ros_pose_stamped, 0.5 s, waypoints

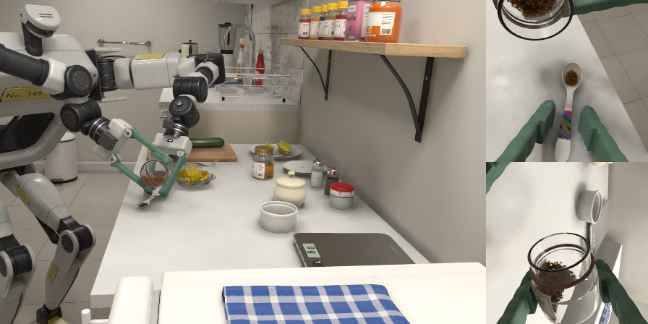R 747 -19 869, 85 22 -47, 37 36 85, 61. L 659 58 786, 21 -63 -75, -95 -32 1, 28. Camera 1510 -702 1188, -57 77 -27, 79 61 4
right_pose: {position: {x: 0.7471, y: -0.0186, z: 0.8695}, orientation: {x: 0.432, y: 0.740, z: 0.363, w: 0.366}}
right_gripper: {position: 0.0608}
left_pose: {position: {x: 0.6593, y: 0.0582, z: 0.7857}, orientation: {x: 0.760, y: -0.544, z: 0.287, w: 0.210}}
left_gripper: {position: 0.0284}

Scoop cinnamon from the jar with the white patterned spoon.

right_pose: {position: {x: 0.7469, y: -0.0183, z: 0.8702}, orientation: {x: 0.432, y: 0.740, z: 0.363, w: 0.366}}
right_gripper: {position: 0.0520}
left_pose: {position: {x: 0.6583, y: 0.0572, z: 0.7785}, orientation: {x: 0.758, y: -0.547, z: 0.287, w: 0.211}}
left_gripper: {position: 0.0114}
